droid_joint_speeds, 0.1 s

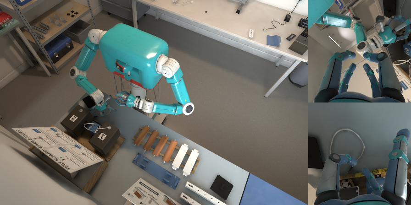R joints 42 22 -59 105 47 -102 44, 351 -82 59, 0 -1 -100, 86 51 -1, 20, tips 0 -17 111, 95 0 110, 0 16 111, -96 0 108. L joints 4 36 -26 137 88 -43 -33, 289 52 284, 15 -99 -7, -19 4 -98, 29, tips 0 21 123, 22 0 123, 0 -21 123, -22 0 123. Torso joints 470. Base. Camera 773 596 1337, -46 -26 -85, -51 86 2

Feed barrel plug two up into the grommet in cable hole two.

[-0.05, -0.06, 0.00, -0.03, -0.15, 0.02, 0.25, 0.84, 0.000, 0.000, 0.000, 0.000, 0.000, 0.000, 0.000, 0.000, 0.000, 0.000, 0.000, 0.000, 0.00, 0.00, 0.00, 0.00, 0.00, 0.00, 0.00, 0.77, 0.000, 0.000, 0.000, 0.000, 0.000, 0.000, 0.000, 0.000, 0.000, 0.000, 0.000, 0.000, 0.000, 0.000, 0.000, 0.00]
